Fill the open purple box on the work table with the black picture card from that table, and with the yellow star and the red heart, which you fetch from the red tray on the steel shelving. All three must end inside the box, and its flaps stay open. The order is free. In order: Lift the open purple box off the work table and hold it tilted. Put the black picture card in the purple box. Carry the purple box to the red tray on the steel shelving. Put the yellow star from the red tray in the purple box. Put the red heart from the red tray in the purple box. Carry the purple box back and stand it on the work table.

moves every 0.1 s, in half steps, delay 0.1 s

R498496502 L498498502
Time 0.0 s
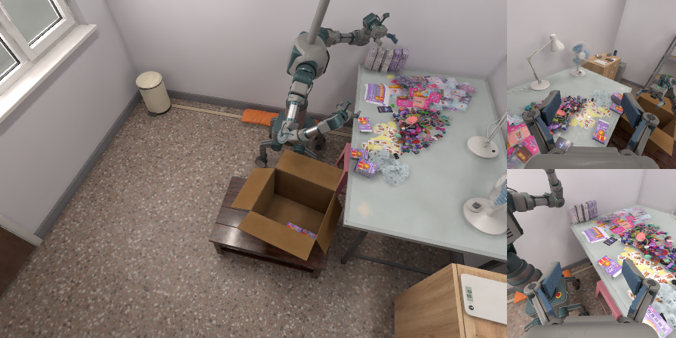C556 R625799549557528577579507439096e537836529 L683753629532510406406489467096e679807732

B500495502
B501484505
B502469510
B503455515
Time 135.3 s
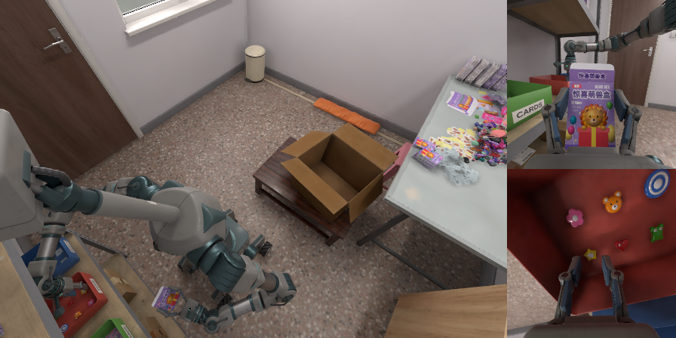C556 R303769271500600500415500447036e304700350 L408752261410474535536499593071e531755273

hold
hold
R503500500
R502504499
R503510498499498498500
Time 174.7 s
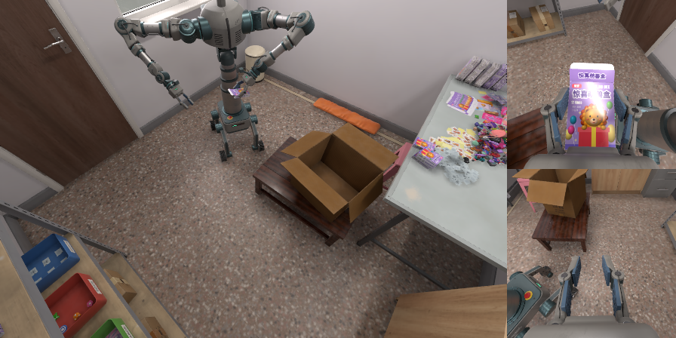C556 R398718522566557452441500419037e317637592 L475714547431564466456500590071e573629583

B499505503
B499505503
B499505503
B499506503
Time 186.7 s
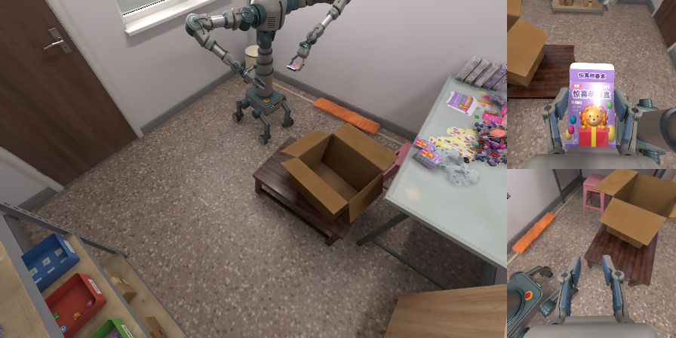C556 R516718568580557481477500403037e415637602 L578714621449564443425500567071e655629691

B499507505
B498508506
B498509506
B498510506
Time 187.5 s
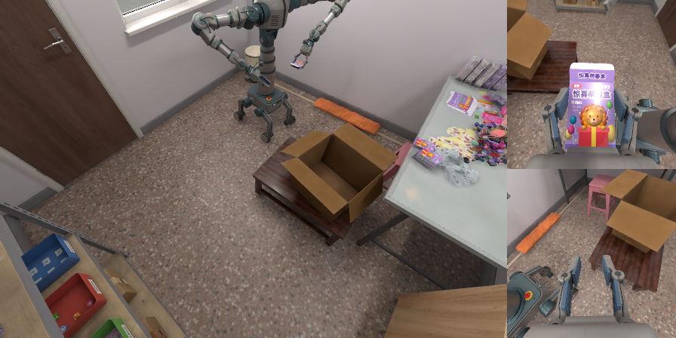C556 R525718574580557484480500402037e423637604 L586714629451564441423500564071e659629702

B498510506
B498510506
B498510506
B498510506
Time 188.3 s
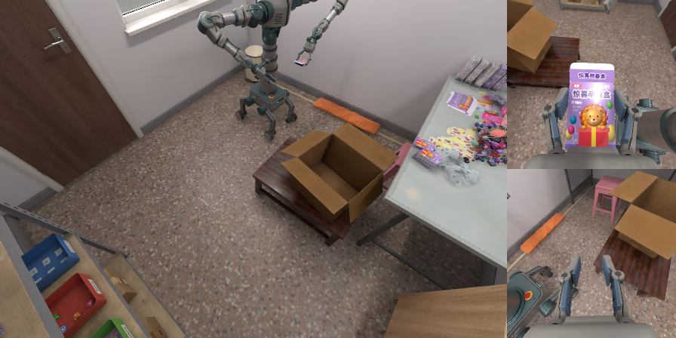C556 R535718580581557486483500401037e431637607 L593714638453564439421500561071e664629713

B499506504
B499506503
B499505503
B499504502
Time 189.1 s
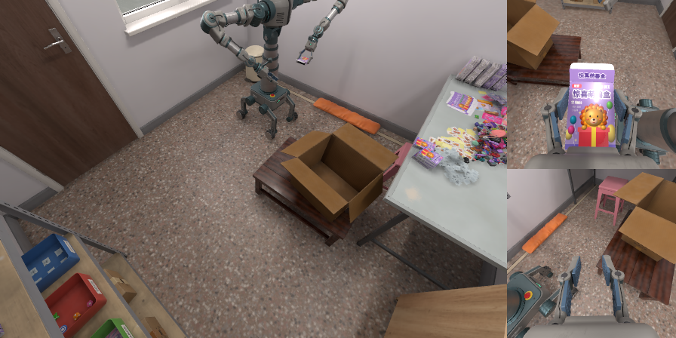C556 R538718583581557488485500401037e435637608 L596714641454564439420500560071e666629718

B500501500
hold
B500501501
B500502501
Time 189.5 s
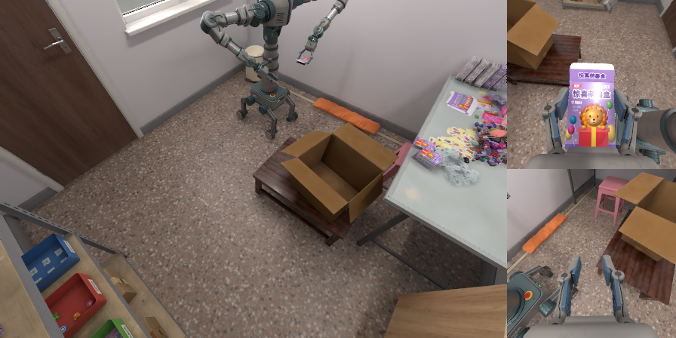C556 R539718583581557488485500401037e435637609 L596714642454564439420500560071e666629718

B500502501
B500502502
B499503502
B499503502
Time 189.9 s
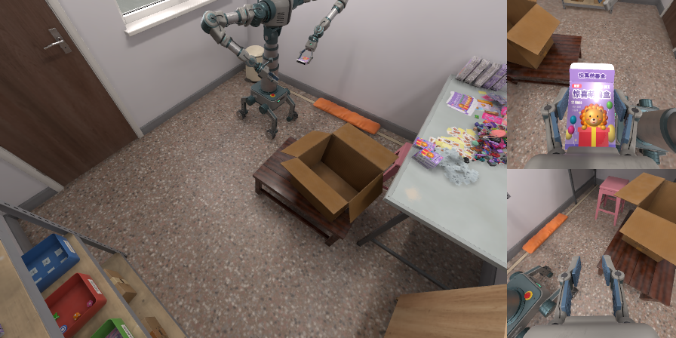C556 R540718584581557488485500401037e436637609 L597714643454564438420500560071e667629720

B500503502
B500503502
B499504502
B499504502
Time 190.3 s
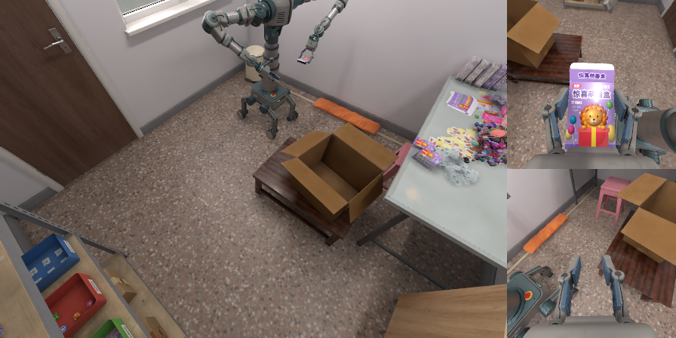C556 R542718585581557489486500401037e437637610 L598714644455564438419500559071e667629722

B499505503
B499505503
B499505503
B499505503
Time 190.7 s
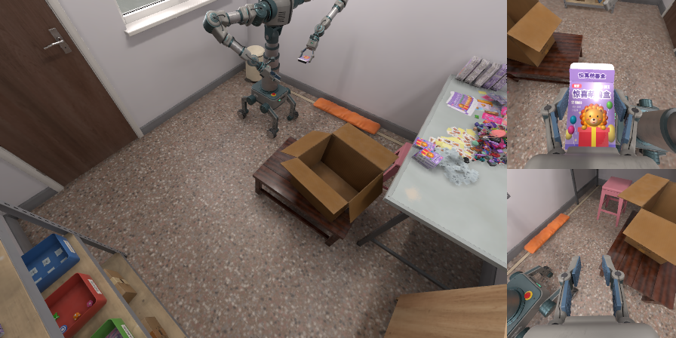C556 R544718587581557489487500401037e439637610 L600714647455564438419500558071e668629724

B499505503
B500505503
B500505503
B499505503
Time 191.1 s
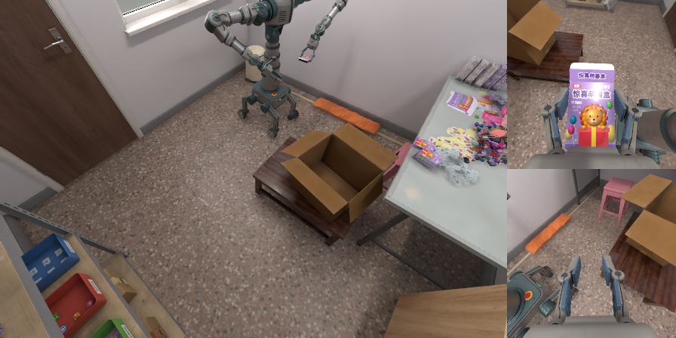C556 R546718589581557490488500401037e442637611 L602714649456564437418500558071e670629727

B499505504
B499506504
B499506503
B499505503
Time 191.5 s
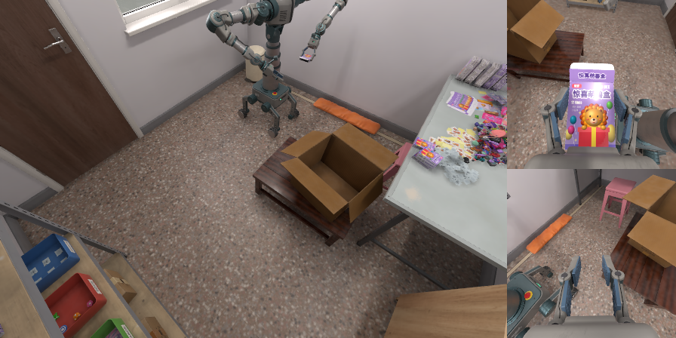C556 R549718591581557491489500401037e444637612 L604714651457564437418500557071e671629731

B499505503
B499505503
B499505503
B499505503
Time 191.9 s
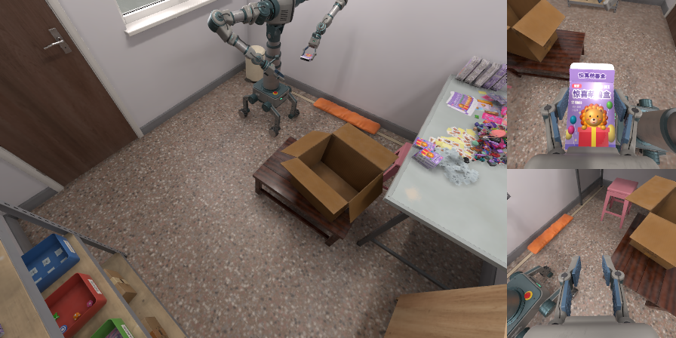C556 R551718593582557492490500401037e446637613 L605714654457564436417500556071e672629734

B499505503
B499505503
B499505503
B499505503
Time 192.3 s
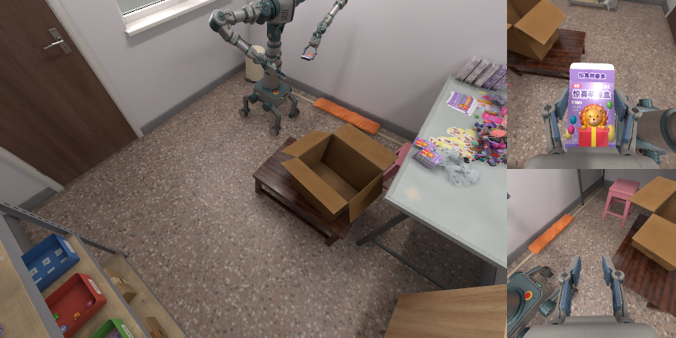C556 R553718595582557492491500400037e448637614 L607714656458564436417500555071e673629737

B500504503
B500504502
B499504502
B499503502
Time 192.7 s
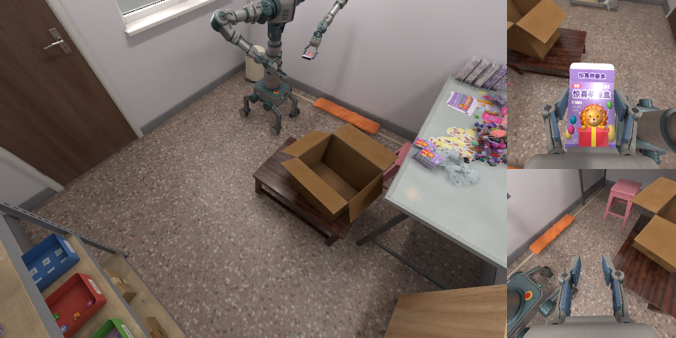C556 R555718597582557493491500400037e450637615 L609714658458564436416500555071e673629739

B500503502
B500503502
hold
B499502501
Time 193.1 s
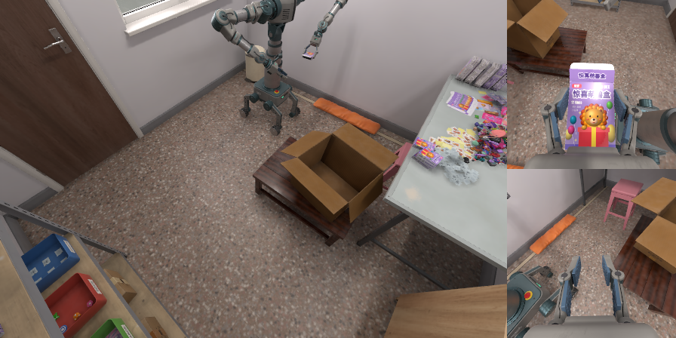C556 R556718598582557493492500400037e451637616 L610714660459564436416500554071e674629741

hold
B500501501
hold
B500501501
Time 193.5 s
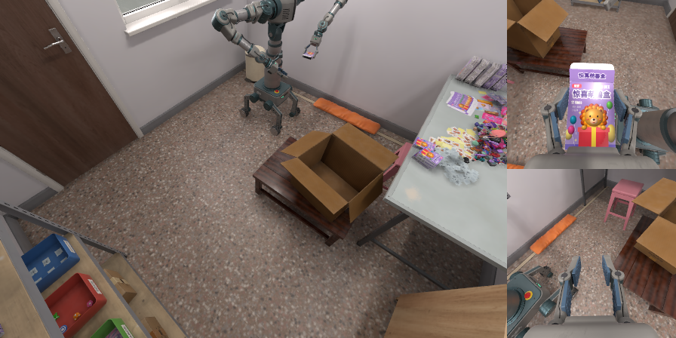C556 R557718598582557493492500400037e452637616 L610714660459564435416500554071e674629742

hold
B499505503
B498511506
B498512507
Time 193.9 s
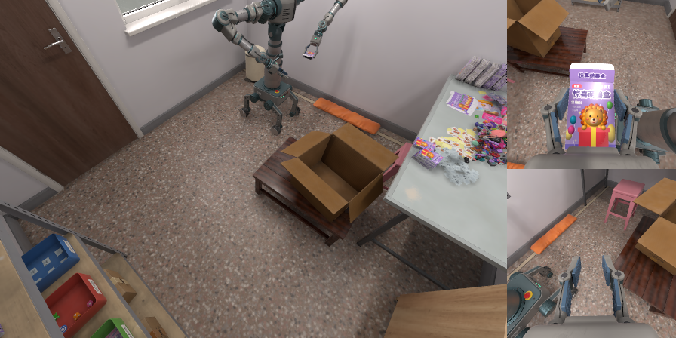C556 R559718599582557494493500400037e454637617 L611714662460565435415500553071e675629745

B502506504
B512501501
B527499499
B542498499
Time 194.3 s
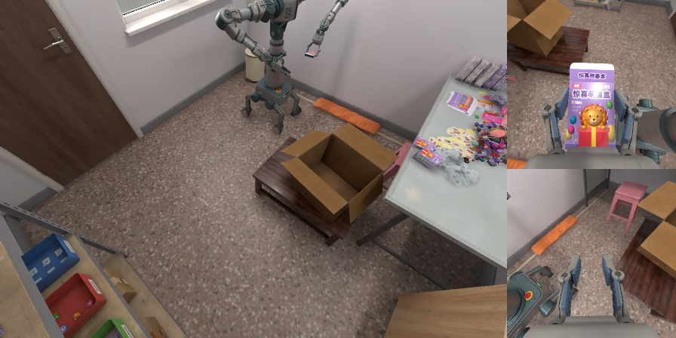C556 R565717599582557494494499400037e460637614 L617713662460564434415501553071e680629743

B551498499
B554499499
B550500500
B540501500
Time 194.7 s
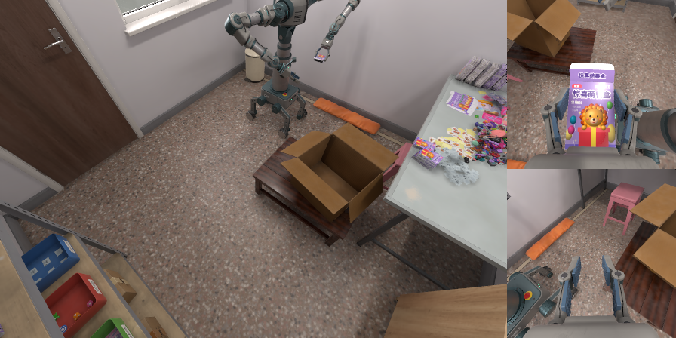C556 R582718583582557495494500400037e476637600 L634714646460564435415500553071e697629729

B525501500
B510500500
B502499500
B501499500
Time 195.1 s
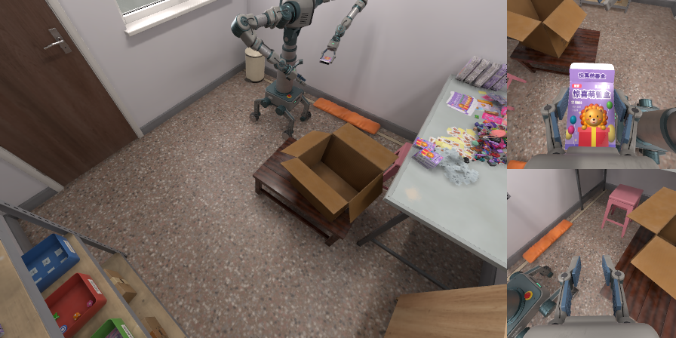C556 R587718580582557495494500400037e481636596 L639714643460564435415500553071e702629725

B502500500
B503500500
B504500500
B506500500
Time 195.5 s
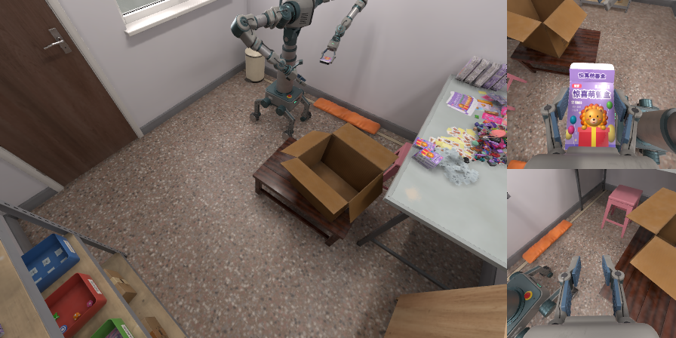C556 R588718579582557495494500400037e482637595 L640714642460564435415500553071e703629724

B507500500
B507500500
B508500500
B509500499
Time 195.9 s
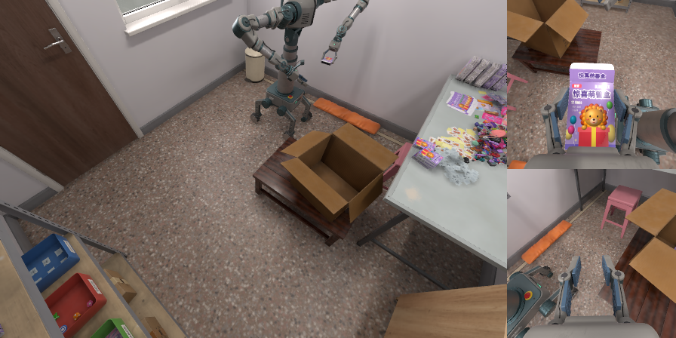C556 R590718577582557495494500400037e485637593 L642714640460564435415500553071e705629722

B509500499
B510500500
B510500500
B511500500
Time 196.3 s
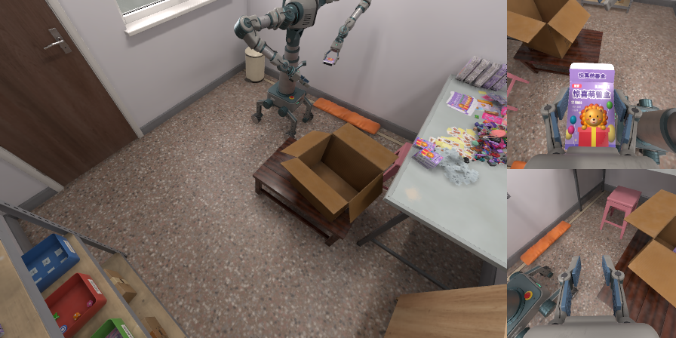C556 R593718574582557494493500400037e488637591 L645714637460564435415500553071e709629719

B511500500
B511500500
B511500500
B511500500
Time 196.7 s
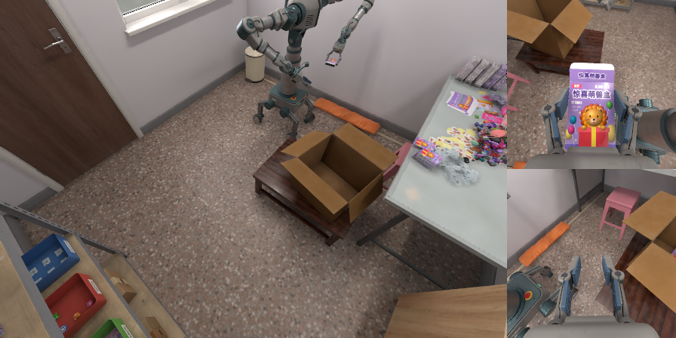C556 R597718571582557494493500400037e491637588 L649714634460564435415500553071e712629716

B510500500
B510500500
B510499500
B509499500
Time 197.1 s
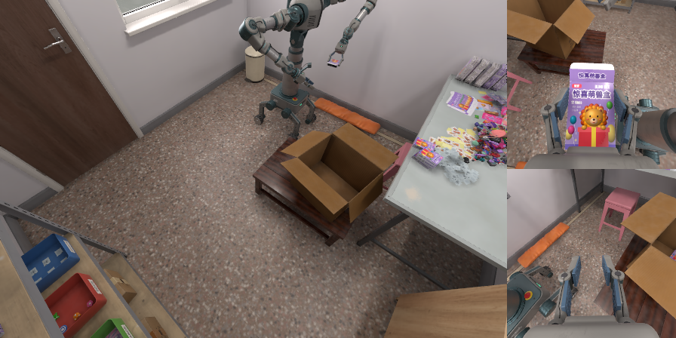C556 R600718569582557494493500400037e495637585 L652714631460564435415500553071e716629713

B508500500
B508500500
B507500500
B506500500
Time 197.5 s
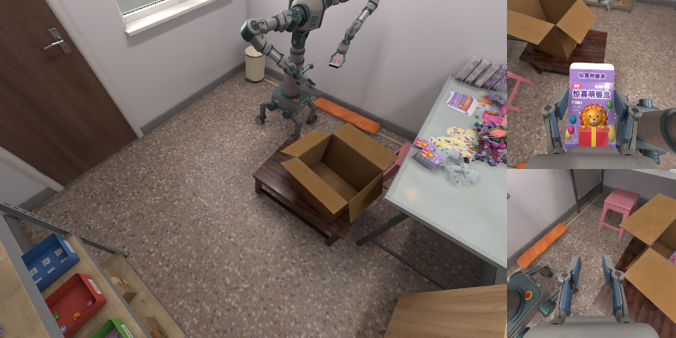C556 R603718566582557495493500400037e497637583 L655714629460564435415500553071e718629711

B506500500
B505500500
B503500500
B502500500
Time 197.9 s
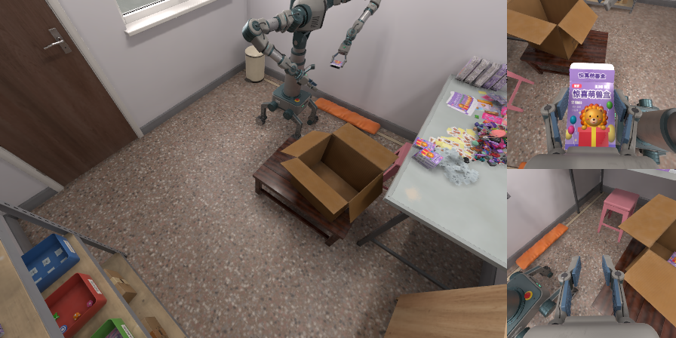C556 R604718565582557495493500400037e499637581 L657714628459564435415500553071e720629710

hold
hold
hold
B501500500
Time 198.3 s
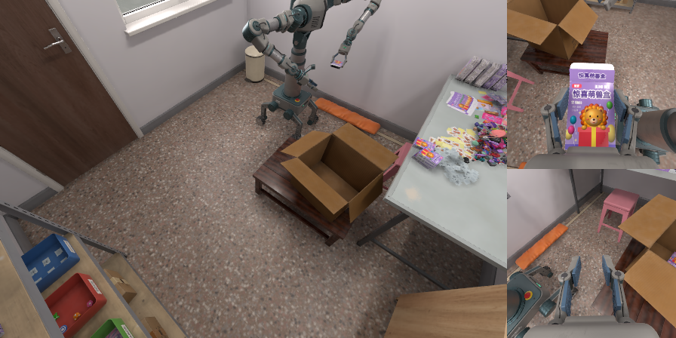C556 R604718565582557494493500400037e499637581 L657714628460564435415500553071e720629710

hold
B502500500
hold
B502500500
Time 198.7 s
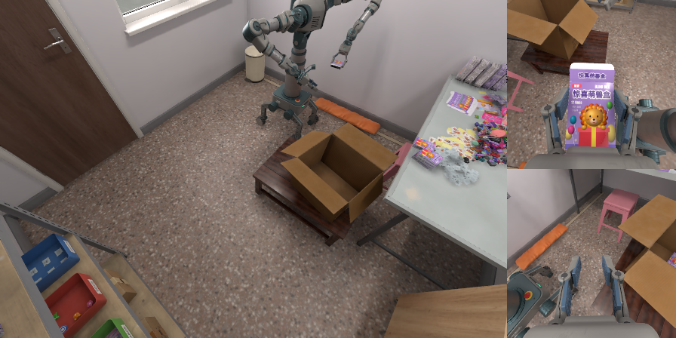C556 R605718564582557494493500400037e499637581 L657714627460564435415500553071e720629709

B502500500
B503500499
B503500499
B504500500
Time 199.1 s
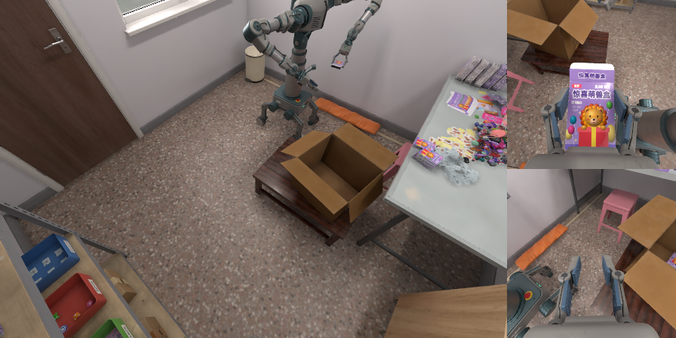C556 R606718564582557494493500400037e500637580 L658714626459564435415500553071e721629708

B504500500
B504500500
B504500500
B505500500
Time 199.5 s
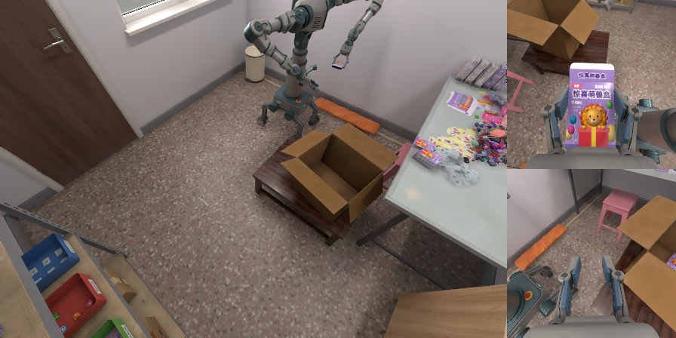C556 R607718563582557494493500400037e502637579 L659714625459564435415500553071e723629707

B505500500
B505500500
B505500500
B505500500
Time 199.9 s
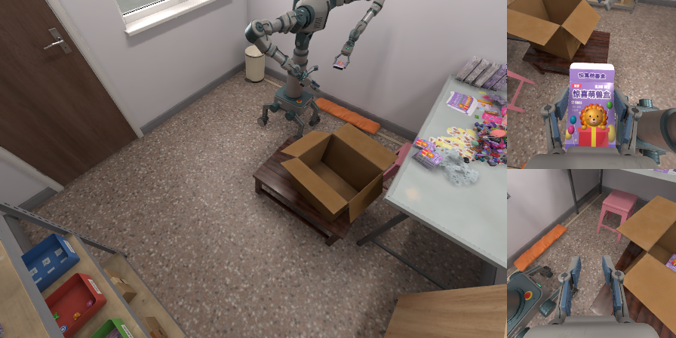C556 R609718561582557494493500400037e503637578 L661714624459564435415500553071e724629706

B505500500
B505500500
B505500500
B506500500
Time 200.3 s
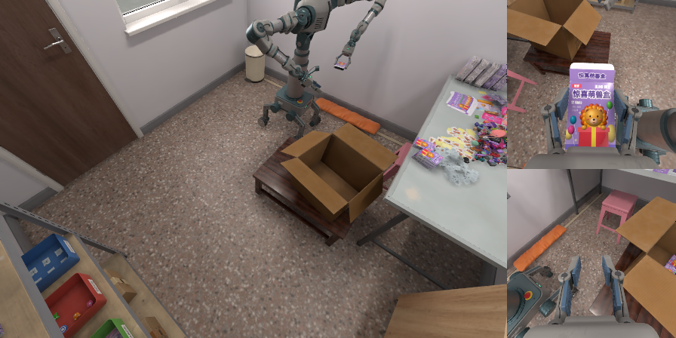C556 R610718560582557494493500400037e505637576 L663714623459564435415500553071e726629705

B506500500
B506500500
B505500500
B505499500
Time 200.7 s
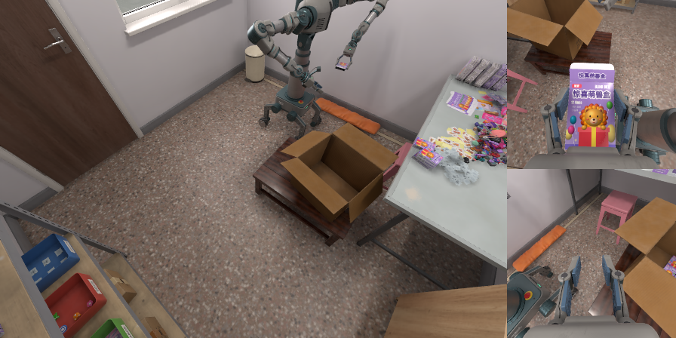C556 R612718558582557494493500400037e507637575 L665714621459564435415500553071e728629703

B505499500
B506500500
B505500500
B505500500
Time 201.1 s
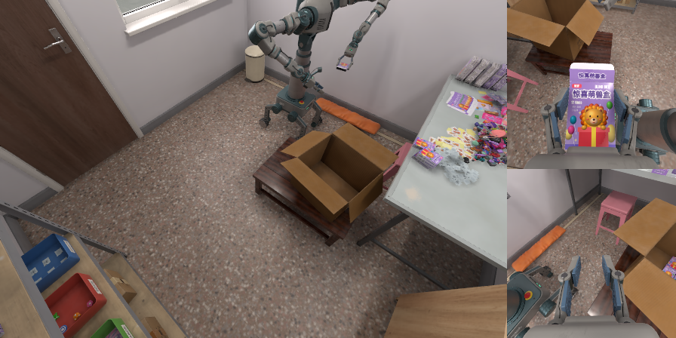C556 R614718557582557494493500400037e508637573 L666714619459564435415500553071e730629701

B505500500
B505500500
B504500500
B504500500
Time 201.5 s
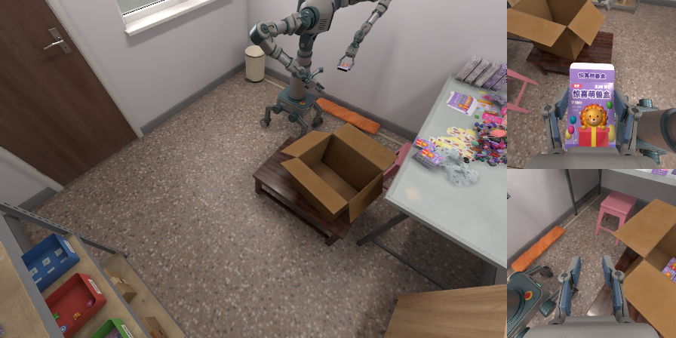C556 R616718555582557494493500400037e510637572 L668714618459564435415500553071e731629700

B504500500
B503500500
B503500500
B503500500
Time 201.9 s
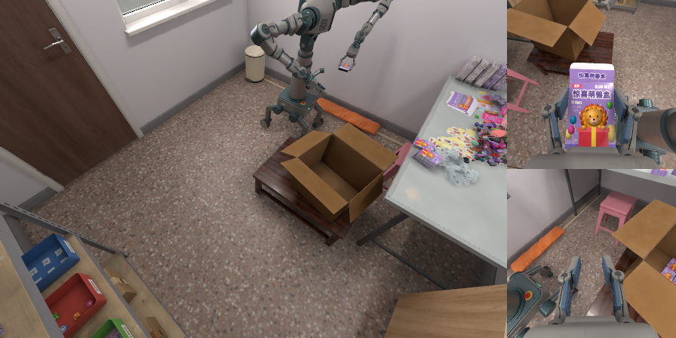C556 R617718555582557494493500400037e511637571 L669714617459564435415500553071e732629699

B503500500
B502500500
B502500500
hold
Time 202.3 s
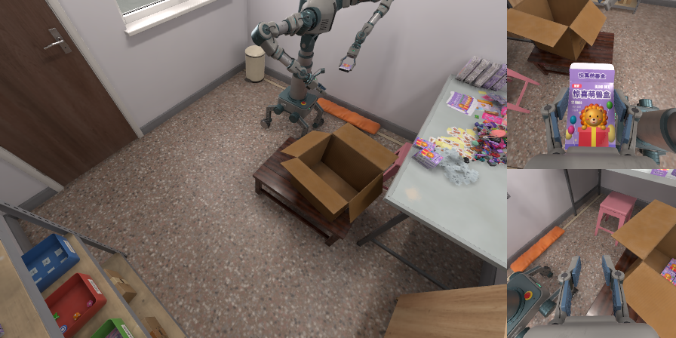C556 R617718554582557494493500400037e512637570 L670714617459564435415500553071e733629699

B501500500
hold
hold
B504500500
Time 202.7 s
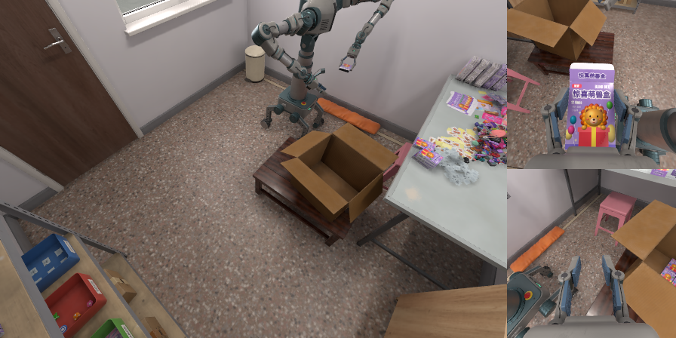C556 R618718554582557494493500400037e512637570 L670714616459564435415500553071e733629698

B515500499
B529500499
B543499500
B551499500
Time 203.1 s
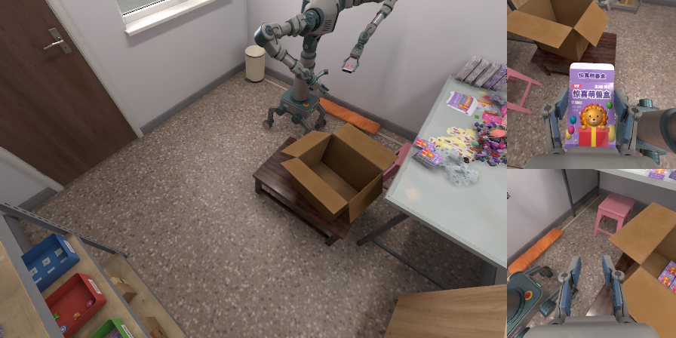C556 R626718547582557494493500400037e521637563 L678714609460564435415501553071e742629691

B553499499
B549499499
B539500500
B524500500
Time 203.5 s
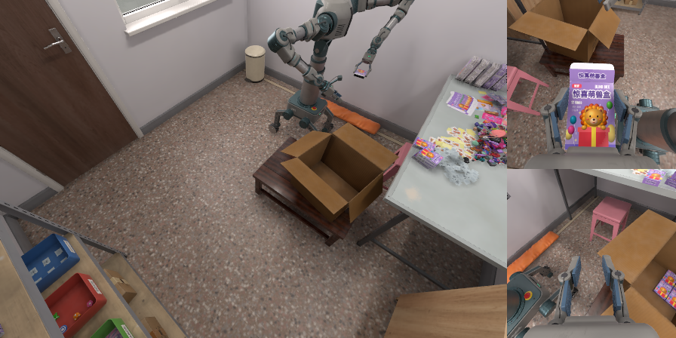C556 R642718533582558494493500400037e536636550 L694714595459564435415500553071e758629677

hold
hold
B500500500
B502500500
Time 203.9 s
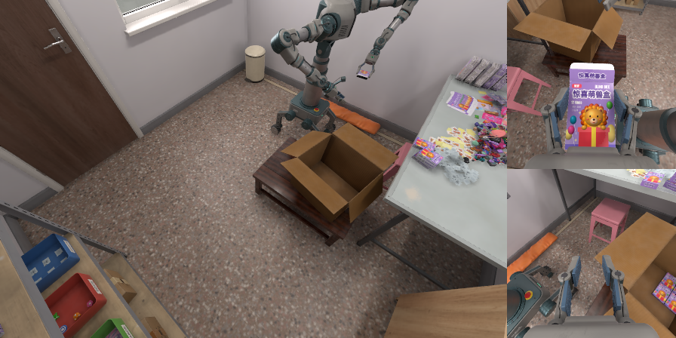C556 R643717532582557494493500400037e538636549 L695713595459564435415501553071e760629676

B504500500
B505500500
B506500500
B506500500
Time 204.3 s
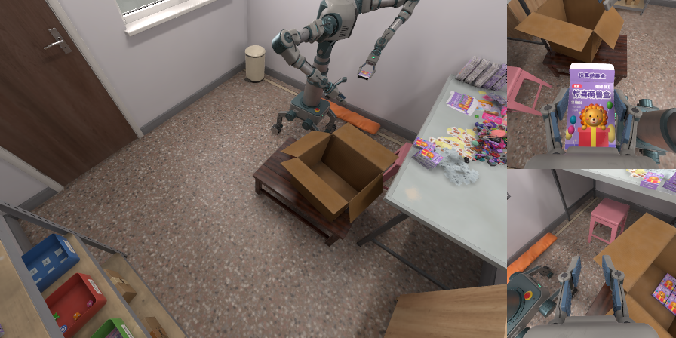C556 R645718530582557494493500400037e540637547 L698714593459564435415500553071e761629675

B507500500
B508500500
B509500500
B510500500
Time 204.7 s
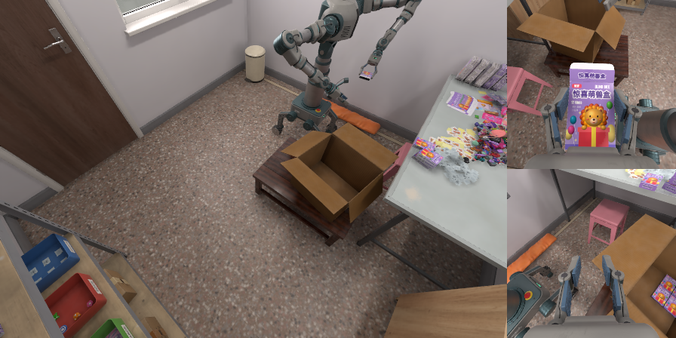C556 R648718528582557494493500400037e542637545 L700714591459564435415500553071e764629672

B510500499
B510500499
B511500500
B511500500
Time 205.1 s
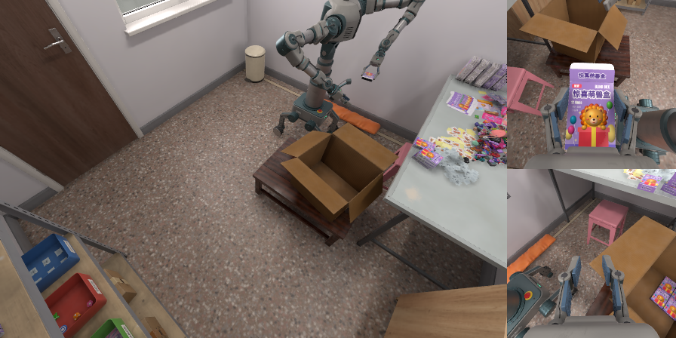C556 R651718525582557494493500400037e545637542 L703714588459564435415500553071e767629669

B511499500
B511499500
B511500500
B510500500
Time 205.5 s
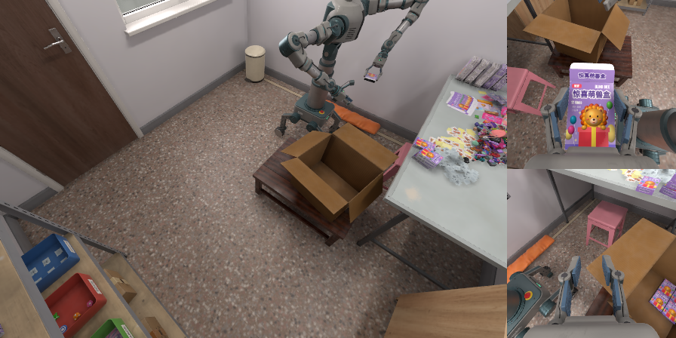C556 R654718522582557494493500400037e549637539 L707714584459564435415500553071e771629666

B510500500
B510500500
B509500500
B508500500
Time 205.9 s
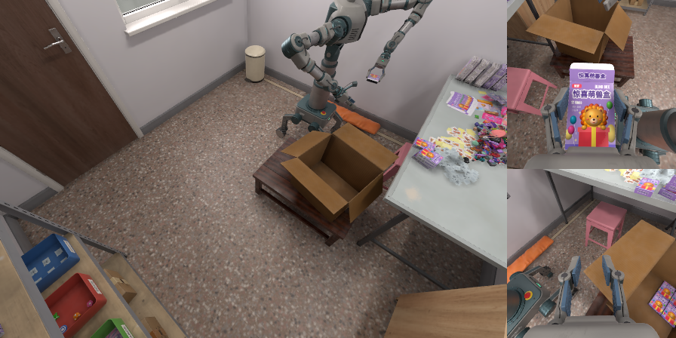C556 R658718519582557494493500400037e552637536 L710714582459564435415500553071e774629664

B508500500
B507500500
B506500500
B505500500
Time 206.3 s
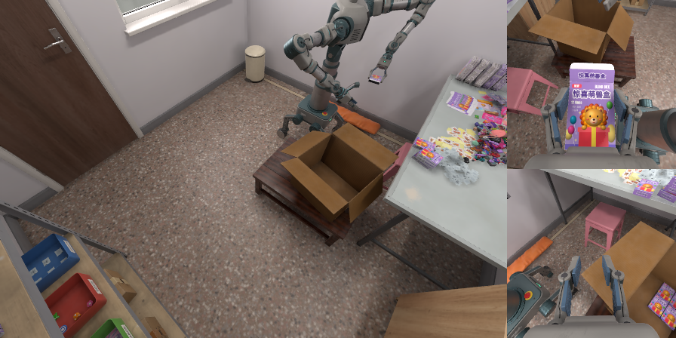C556 R660718518582557494493500400037e554637535 L713714580459564435415500553071e776629662

B504500500
B503500500
B503500500
hold
